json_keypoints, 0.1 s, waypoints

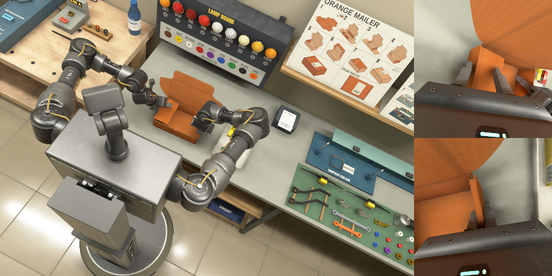R 549 -156 19, 43 1 -91, 2 -100 0, 9. L 543 62 74, 52 -31 -80, 4 -92 38, 47. Base. Camera -244 -242 1369, 48 3 -88, 38 -91 18
{"right": {"points": [497.9, -157.4, 127.2, 548.6, -141.5, 18.6, 549.3, -170.9, 18.6]}, "left": {"points": [480.9, 99.2, 169.5, 544.8, 31.0, 87.0, 542.1, 93.3, 61.1]}, "base": [0.0, 0.0, 0.000]}

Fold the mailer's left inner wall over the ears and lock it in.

{"right": {"points": [495.9, -160.0, 119.5, 549.7, -143.8, 12.6, 550.8, -171.2, 12.5]}, "left": {"points": [484.1, 78.4, 162.1, 546.6, 26.0, 67.8, 543.5, 91.8, 53.4]}, "base": [0.0, 0.0, 0.001]}
